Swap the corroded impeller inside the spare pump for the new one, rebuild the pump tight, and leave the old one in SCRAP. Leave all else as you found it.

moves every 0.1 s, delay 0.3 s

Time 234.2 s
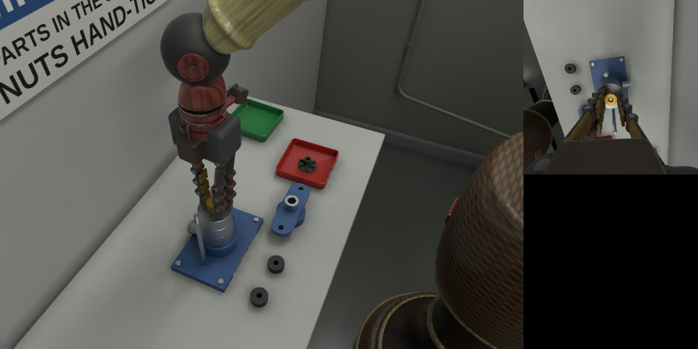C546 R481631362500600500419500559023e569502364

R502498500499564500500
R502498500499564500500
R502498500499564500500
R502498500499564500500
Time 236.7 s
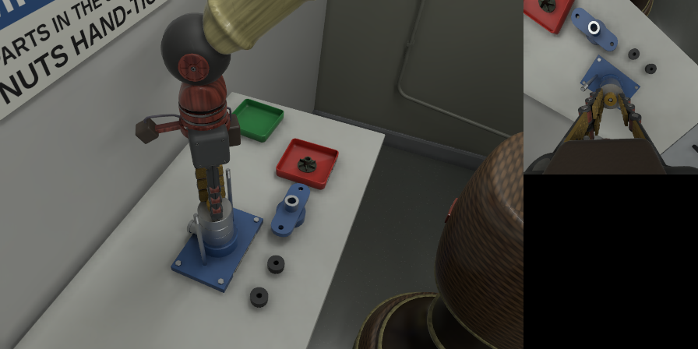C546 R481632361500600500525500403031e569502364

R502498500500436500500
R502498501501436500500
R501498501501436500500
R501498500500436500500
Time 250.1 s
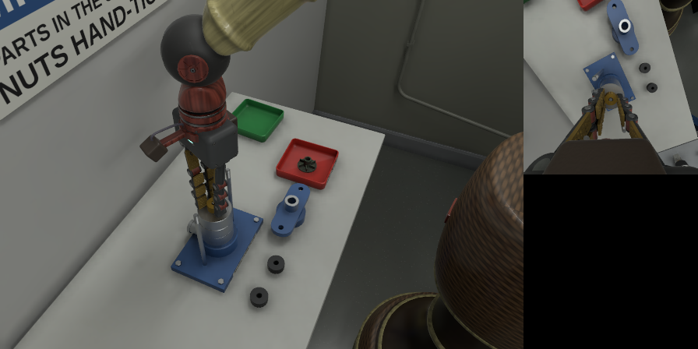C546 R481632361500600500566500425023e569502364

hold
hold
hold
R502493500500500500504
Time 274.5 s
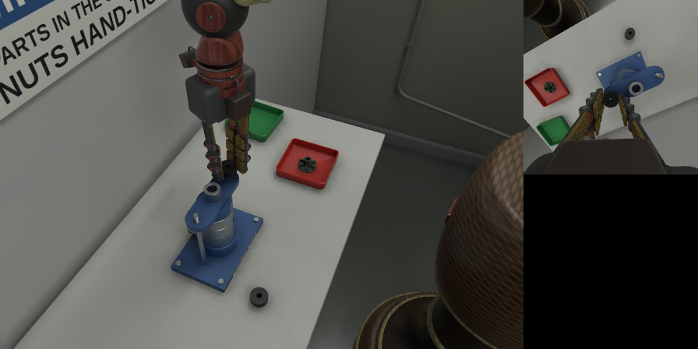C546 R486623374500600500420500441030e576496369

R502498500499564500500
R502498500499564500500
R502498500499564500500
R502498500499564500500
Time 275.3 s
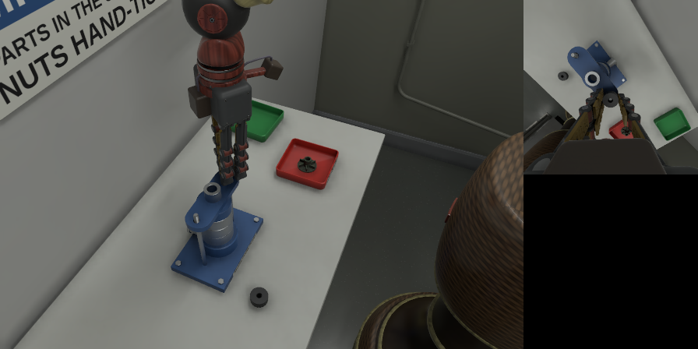C546 R487623374500600501450499587030e576496369

R501498500499564500500
R501498500499564501500
R501498500499564501500
R501498500499564501500
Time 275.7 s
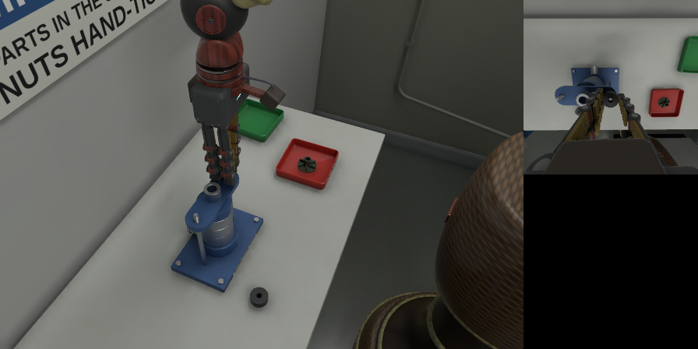C546 R487623374501600501547499588030e575496369

R501498500499564501500
R501498500499564501500
R501498500499564501500
R501498500499564501500
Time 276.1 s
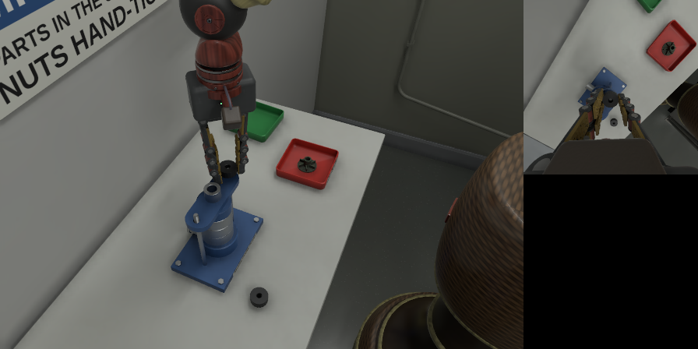C546 R487623374501600501598499518030e575496369

R501498501500564500500
R501498501500565500500
R501498501500560500515
R502498501499539500508
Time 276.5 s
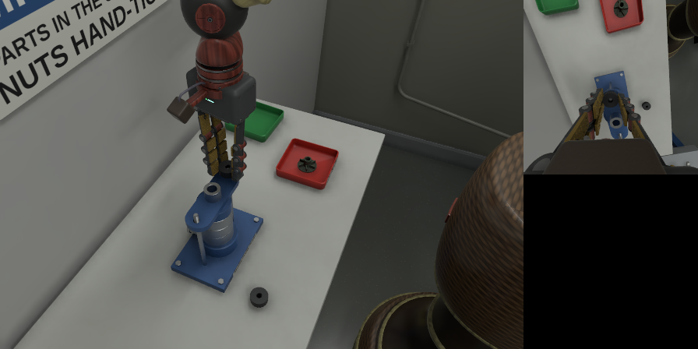C546 R486623374500600500582500443030e575496369

R502498500500516500500
hold
hold
hold
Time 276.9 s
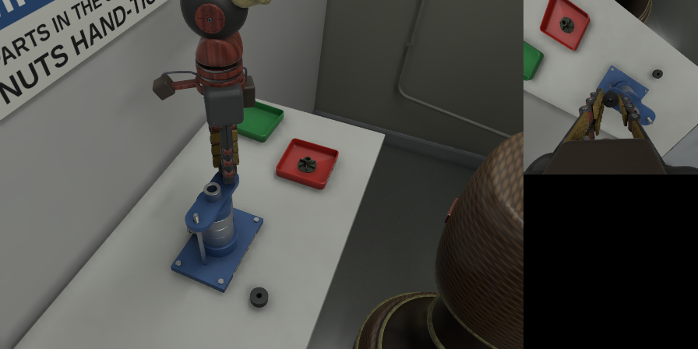C546 R486623374500600500519500402030e575496369

hold
hold
R501498501500475500500
R501498501500450500500
R502498500500437501500
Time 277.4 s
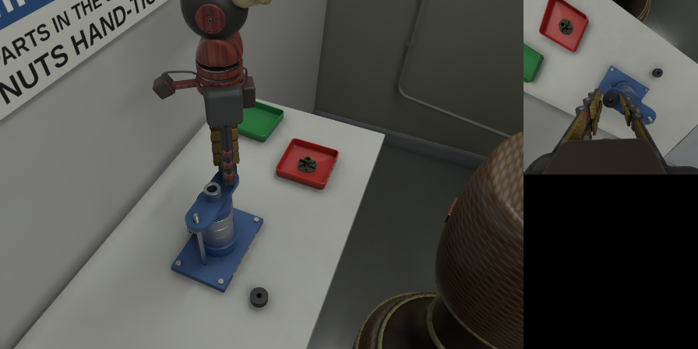C546 R486623374500600500516500401038e575496369

R502498500500436501500
R502498500500436500500
R502498500501436500500
R502499500501436500500
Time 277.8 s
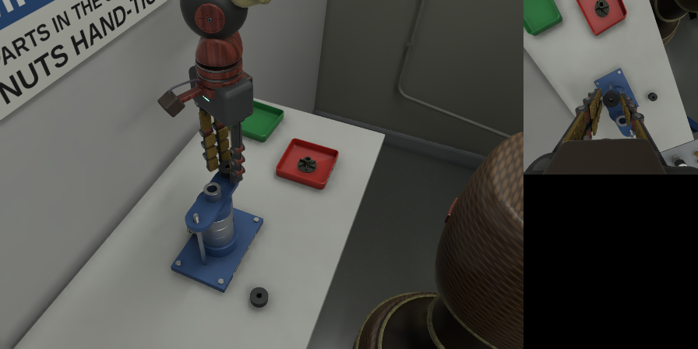C546 R486623374500600500573500432038e575496369

R502498500500436501500
R502498501500436500500
R502498501500436500500
R501498501501436500500
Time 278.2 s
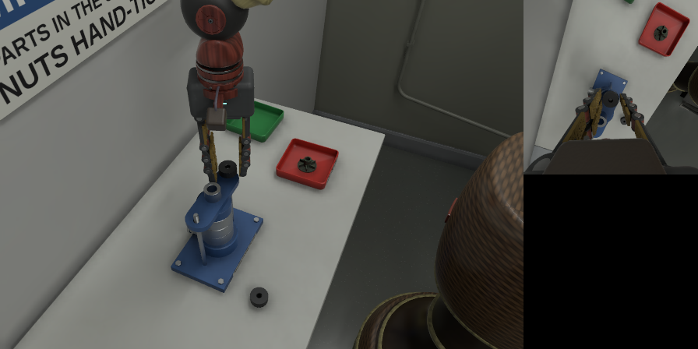C546 R487623374500600500599499515038e575496369

R501498500501436501500
R501498500500436501500
R502498500500436500500
R502498501501436500500
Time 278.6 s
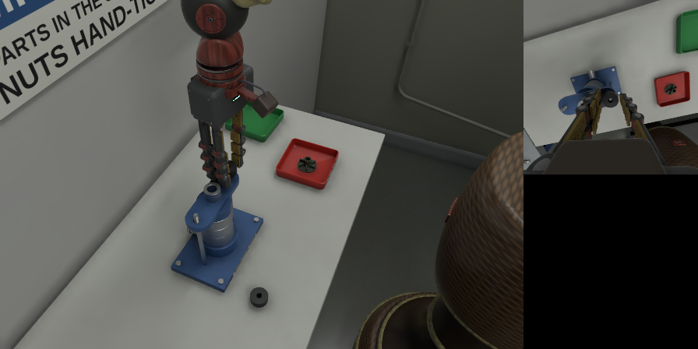C546 R487623374500600500559500581038e575496369

R501498501501436501500
R501498501500436501500
R501498501500436500500
R502498501501436500500
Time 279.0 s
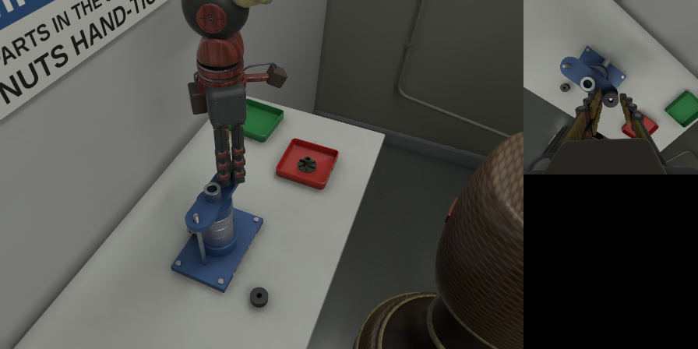C546 R487623374500600500463500593038e575496369

R501498500501436501500
R501498500501436501500
R502498500500436501500
R502498500500436500500
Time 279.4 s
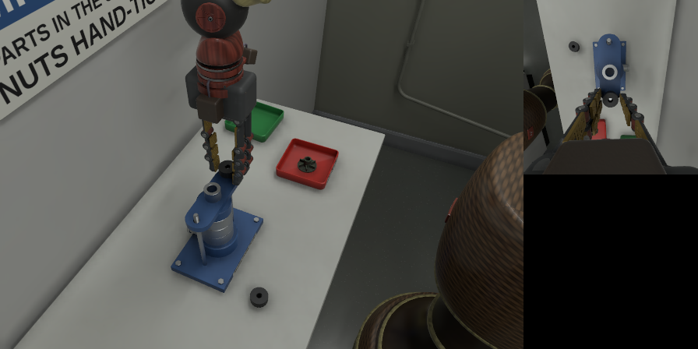C546 R486623374500600500404500528038e575496369

R501498500501436500500
R501498500501436501500
R501498500500440501489
R502498500500461500500
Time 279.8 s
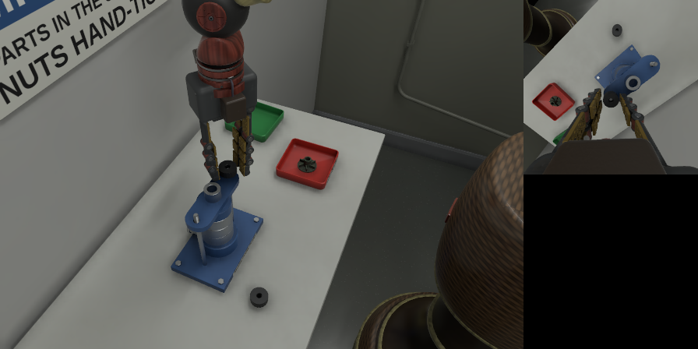C546 R487623374500600500418500443038e576496369

R502498500500484500500
hold
hold
hold
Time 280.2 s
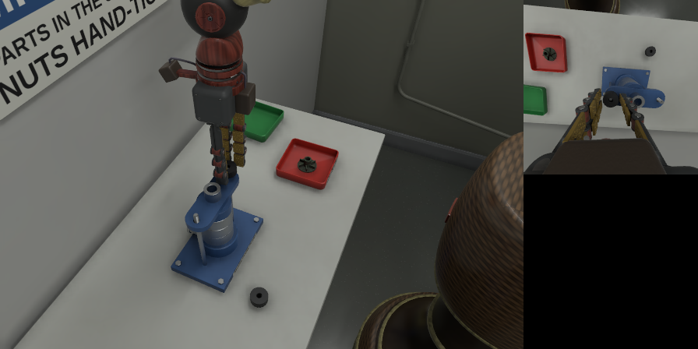C546 R486623374500600500472500404037e575496369

R501498501500504500500
R501498501500525500500
R502498501500548500500
R502498501500561500500
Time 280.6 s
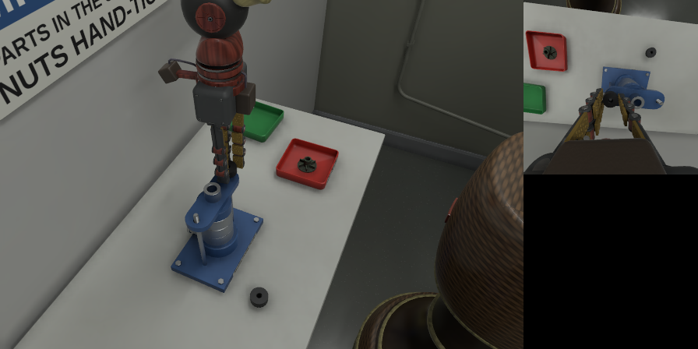C546 R486623374500600500473500404030e575496369

R502498501499564500500
R502498501499564500500
R502498501499564500500
R502498500499564500500
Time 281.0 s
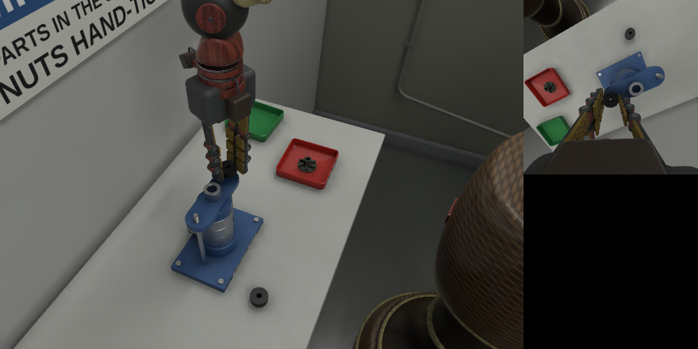C546 R486623374500600500427500432030e575496369

R502498500499564500500
R502498500499564500500
R502498500499564499500
R502498500499564499500
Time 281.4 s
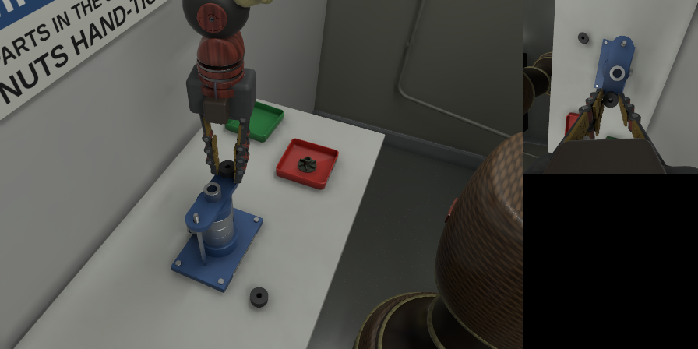C546 R486623374500600500401500515030e576496369

R502498500499564499500
R502498500499565500500
R502498500499565500500
R502498500499564500500
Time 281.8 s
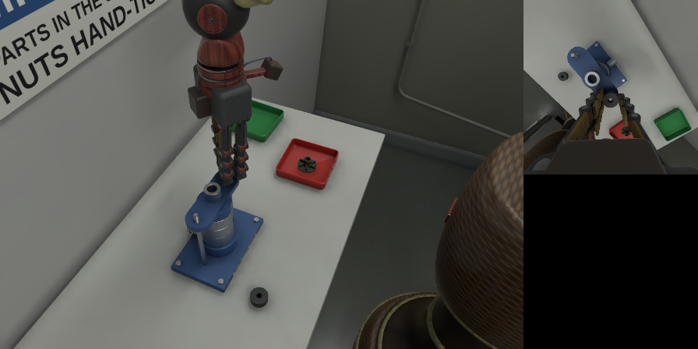C546 R487623374500600501460499592030e576496369

R501498500499564500500
R501498500499564500500
R501498500499564501500
R501498500499564501500
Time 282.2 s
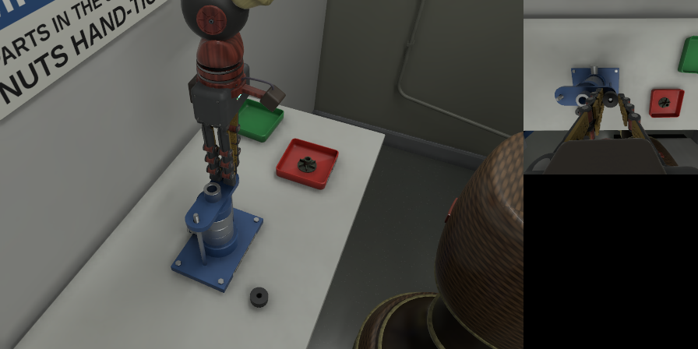C546 R487623374500600501547499588030e575496369

R501498500499564501500
R501498500499564500500
R501498500499564500500
R501498500500564500500
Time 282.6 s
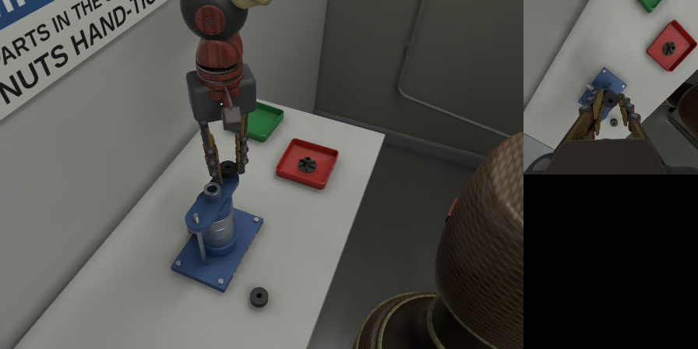C546 R487623374501600500598499518030e575496369

R501498500500564500500
R501498500500564500500
R501498501499561500515
R501498501499540500508
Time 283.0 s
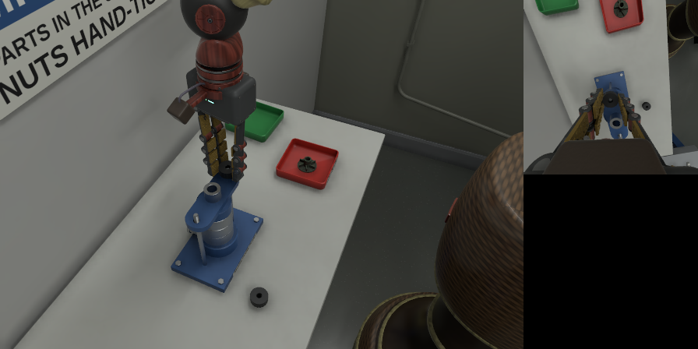C546 R487623374501600500575500434030e575496369

hold
hold
R502498500500500500500
hold
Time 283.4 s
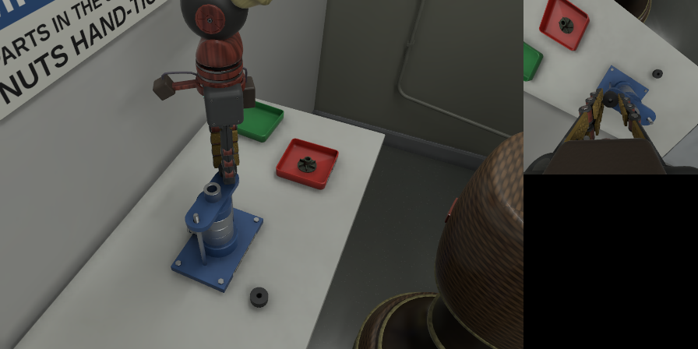C546 R486624374500600500517500401032e575496369

hold
hold
hold
hold
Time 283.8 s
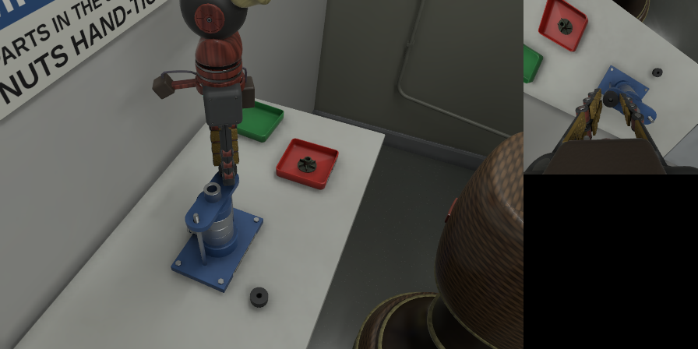C546 R486623374501600500516500401038e575496369

R502498500500475501500
R502498500500450501500
R502498500501437501500
R502498500501436500500
R502498500501436500500
R501498500500436500500
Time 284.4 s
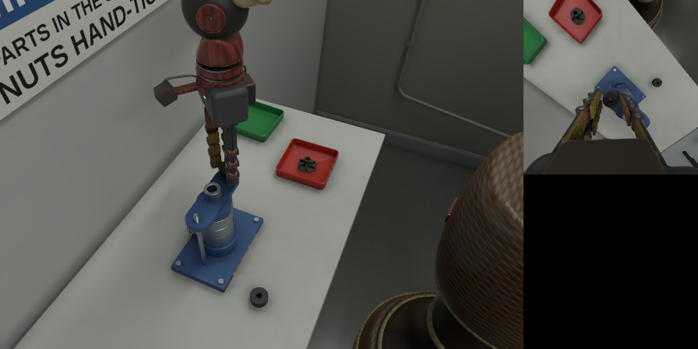C546 R486623374500600500547500412038e575496369

R501498501500436500500
R502498501500436500500
R502498501501436501500
R502498500501436501500
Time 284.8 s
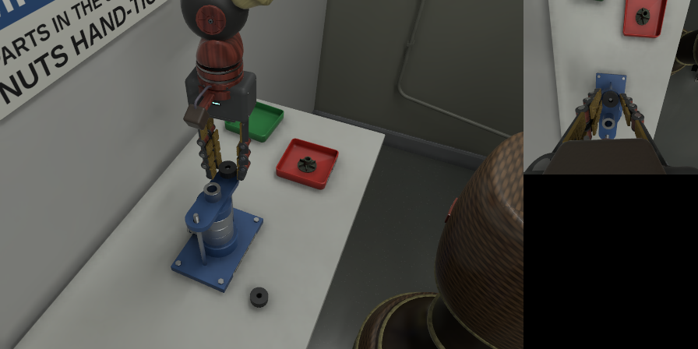C546 R487623373500600500598500482038e575496369

R502498500500436500500
R502499500500436500500
R501499501500436500500
R501498501501436501500
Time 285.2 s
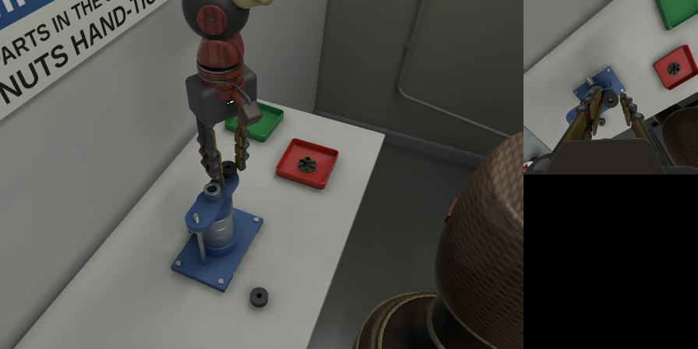C546 R487623374500600501576500566038e576496369

R501497501501436501500
R502498500501436501500
R502498500501436500500
R501499500501436500500
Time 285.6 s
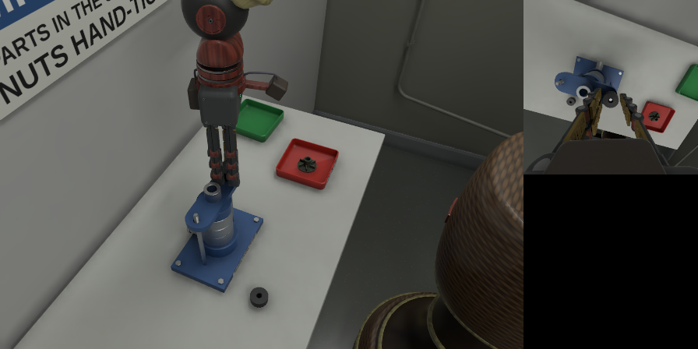C546 R486624374500600500496500600038e575496369

R501498500500436500500
R501498500500436500500
R501498501500436501500
R502498501501436501500
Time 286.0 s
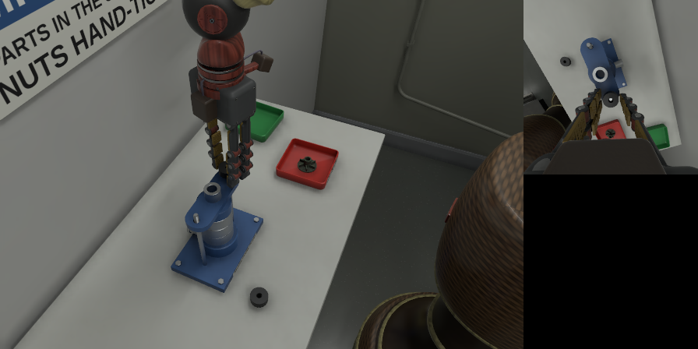C546 R487623374500600500419500559038e575496369

R502498500501436501500
R501498500501436500500
R501498500500436500500
R501498500500440500489
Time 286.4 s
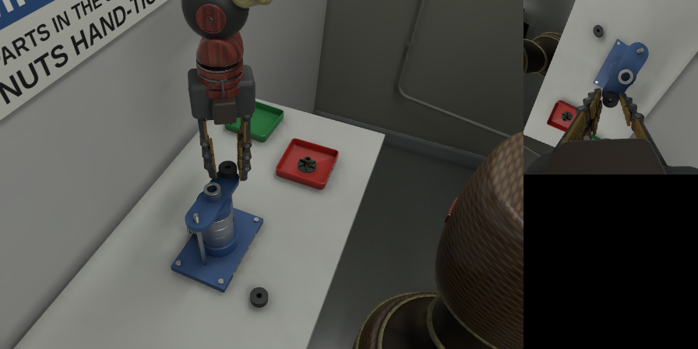C546 R486624374500600500404500473038e575496369

R502498500500461501500
R502498500500484501500
R502498500500497500500
hold
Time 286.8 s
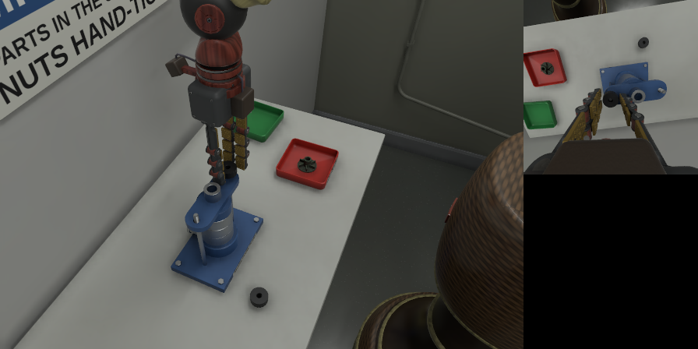C546 R486624374500600500451500413038e575496369

hold
hold
hold
R501499501500504500500
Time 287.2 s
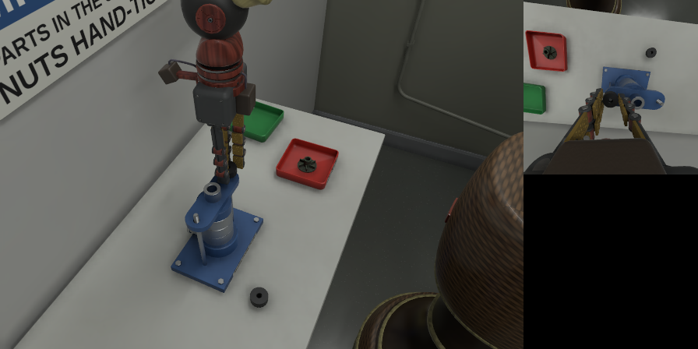C546 R486623374500600500473500404030e575496369

R501499501500525500500
R501499501500548500500
R501499501500561500500
R502499501500564500500
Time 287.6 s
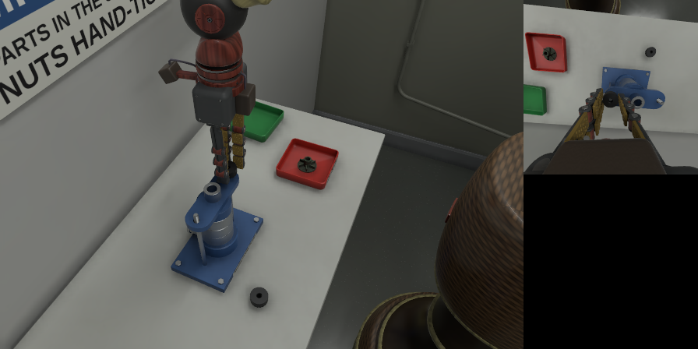C546 R486623374501600500469500405030e575496369

R502499501499565500500
R502499501499565500500
R502499501499564500500
R502499501500564500500
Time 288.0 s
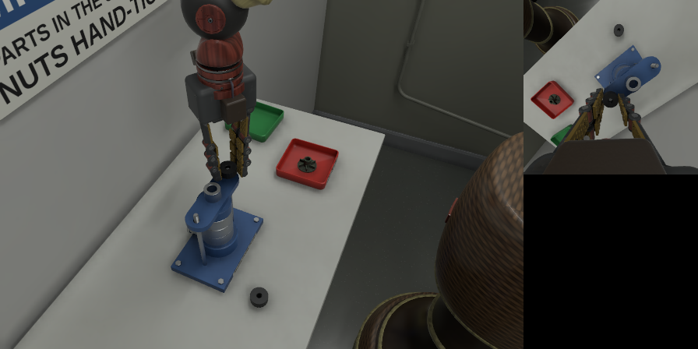C546 R486623374500600500409500460030e575496369

R502499500500564500500
R502499500499564500500
R502499500499564500500
R502499500499565499500
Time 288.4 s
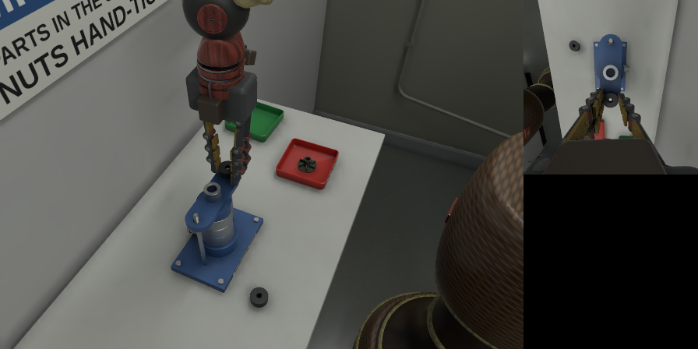C546 R486624374500600500407500537030e575496369

R502499500499565499500
R502499500499564500500
R502499500499564500500
R502499500499564500500
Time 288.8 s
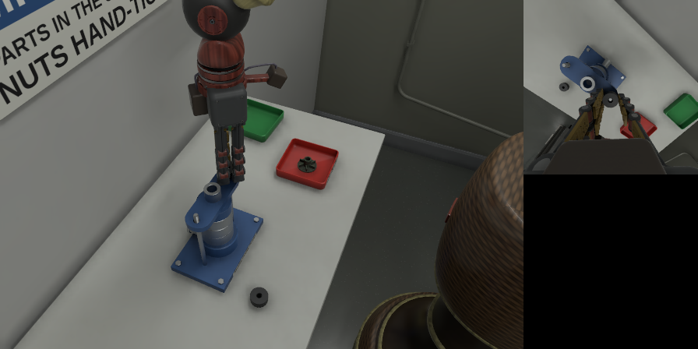C546 R487624374500600501482499598030e575496369

R502499500499564500500
R501499500499564501500
R501499500499564501500
R501499500499564500500
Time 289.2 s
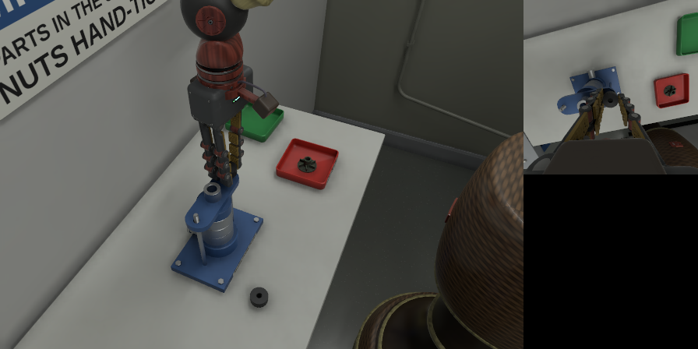C546 R487624374501600501557499582030e575496369

R501499500499564500500
R501499500499564500500
R501499500500564500500
R501499500500565500500
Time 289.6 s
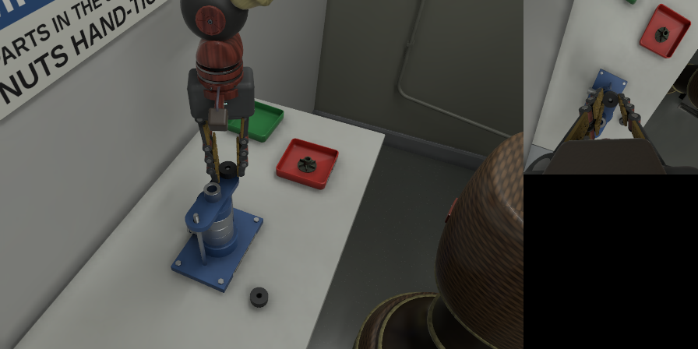C546 R487624374501600500600499496030e575496369

R501499500499565500500
R501499500499560500515
R501499501499539500508
R501498501500516500500
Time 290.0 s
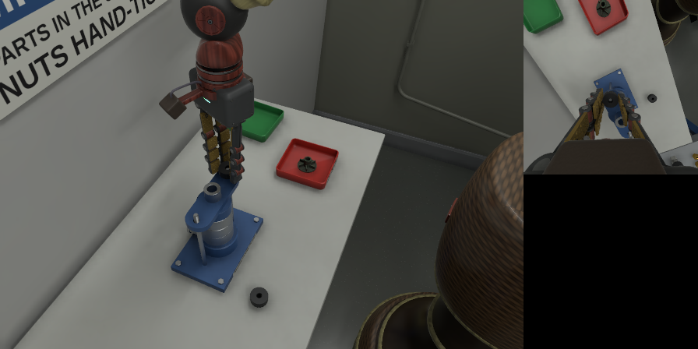C546 R487624374501600500558500419030e575496369

hold
hold
hold
R502498500
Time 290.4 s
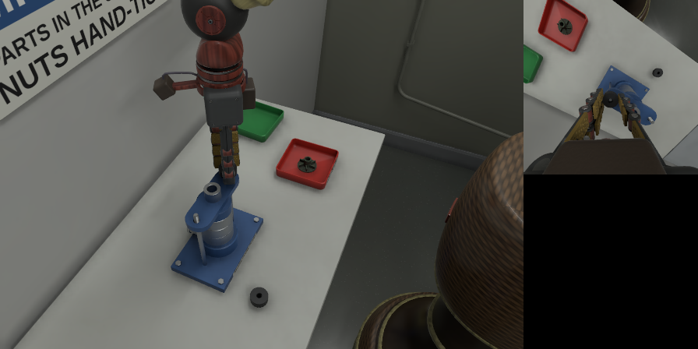C546 R486624374500600500516500401030e575496369

hold
hold
hold
R502498500500479500500
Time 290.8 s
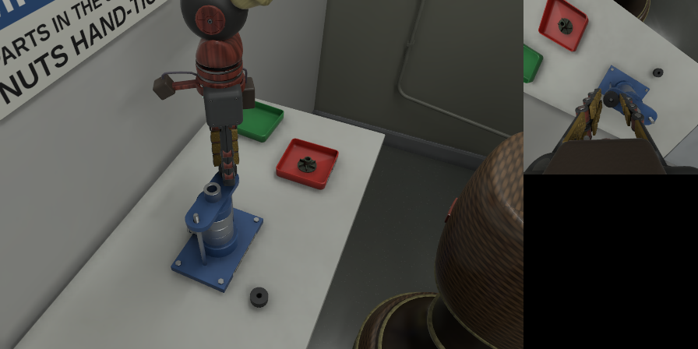C546 R486624374500600500516500401038e575496369

R502498500500458500500
R502498500500447501500
R501498500500447501500
R502498500501446500500
R502498500501446500500
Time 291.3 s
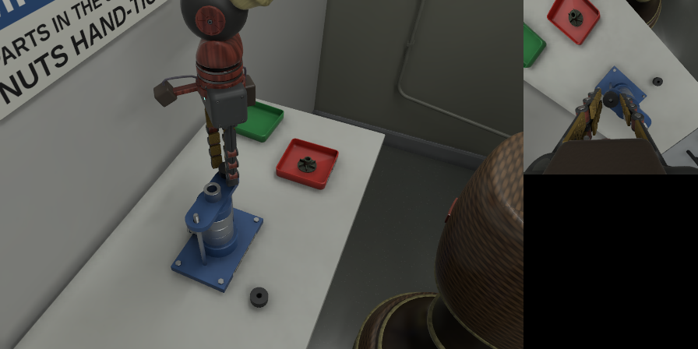C546 R487624374501600500534500406038e575496369

R502498500500446500500
R502498500500447500500
R502498501500447500500
R501498501500450501488
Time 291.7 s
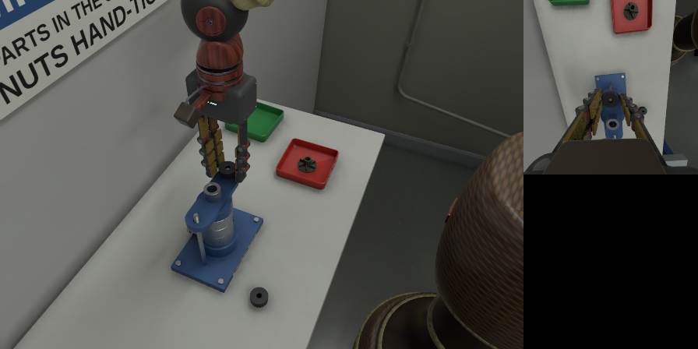C546 R487624374500600500593500463038e575496369

R501498500500467501500
hold
R502498500
R502498501500500500500
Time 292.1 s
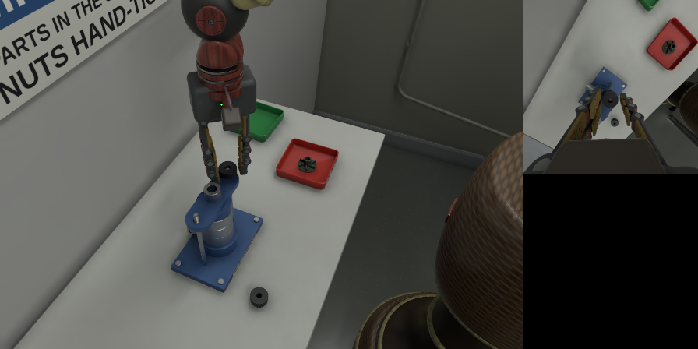C546 R487624374500600500594500535038e575496369

hold
hold
hold
R501498500500503500500
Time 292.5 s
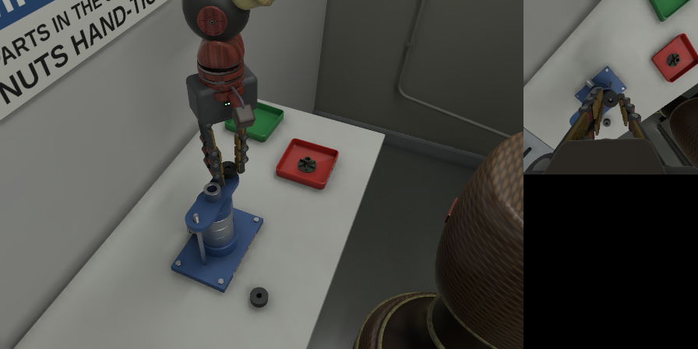C546 R487624374500600500589500546030e575496369

R501498500500521500500
R501498500500541500500
R501498500500551500500
R501498501499553500500
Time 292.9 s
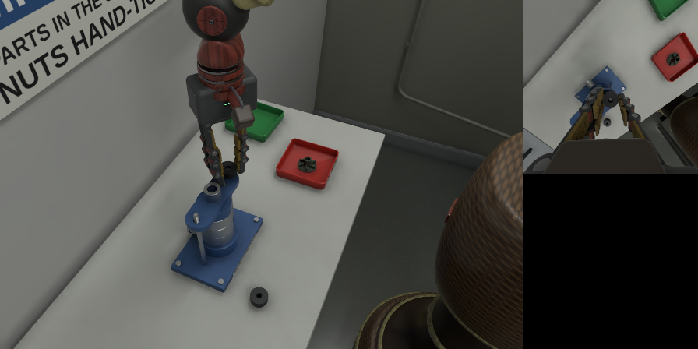C546 R487624374500600500590500543030e575496369

R501498501499554500500
R501498501499554500500
R501498501500554499500
R502498501499554499500
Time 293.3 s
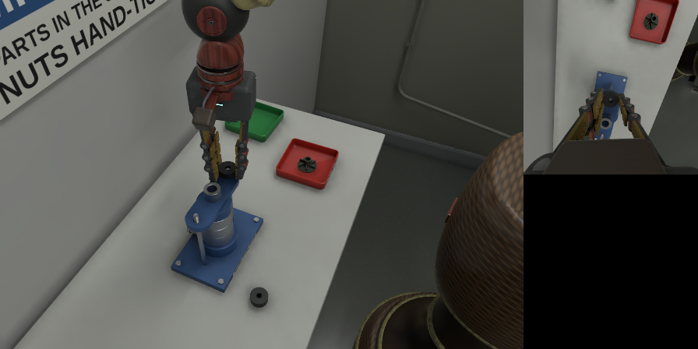C546 R487624374500600500596500474030e575496369

R502498501499553499500
R502498501499550500500
R502498500500533500500
hold
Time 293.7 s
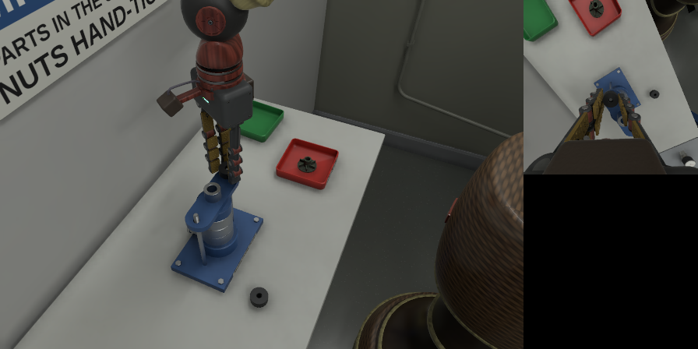C546 R486624374500600500552500415030e575496369

hold
hold
R502498500500500500514
R502498500500500500513
